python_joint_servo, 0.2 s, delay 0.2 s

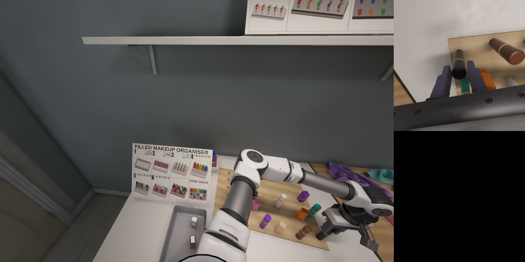R joints 17 87 97 88 93 83 76, 513 -494 95, 0 0 -100, 2 100 0, 30. Torso joints 683. Base. Camera 258 9 712, 82 8 -57, 10 -99 0
arm.servo_j([0.301, 1.520, 1.685, 1.531, 1.620, 1.454, 1.321])
arm.gripper.move(0.030)
torso.move(0.683)
base.move(0.000, 0.000, 0.000)

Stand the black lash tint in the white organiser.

arm.servo_j([0.301, 1.515, 1.692, 1.530, 1.627, 1.445, 1.320])
arm.gripper.move(0.000)
